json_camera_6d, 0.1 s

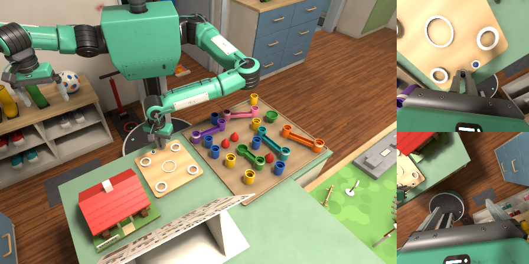R -509 -109 803, 1 70 71, -97 17 -15, 110. L -158 57 1018, 1 70 71, -97 -18 19, 12. Base. Camera 1561, -1 -70 -71
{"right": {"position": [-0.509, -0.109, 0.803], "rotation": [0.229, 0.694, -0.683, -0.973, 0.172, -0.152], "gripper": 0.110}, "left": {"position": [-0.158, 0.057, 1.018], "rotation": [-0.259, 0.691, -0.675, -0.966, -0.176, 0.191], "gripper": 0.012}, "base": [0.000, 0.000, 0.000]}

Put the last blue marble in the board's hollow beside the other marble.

{"right": {"position": [-0.509, -0.109, 0.803], "rotation": [0.229, 0.693, -0.684, -0.973, 0.171, -0.153], "gripper": 0.110}, "left": {"position": [-0.158, 0.060, 1.022], "rotation": [-0.259, 0.691, -0.675, -0.966, -0.176, 0.191], "gripper": 0.000}, "base": [0.000, 0.000, 0.000]}
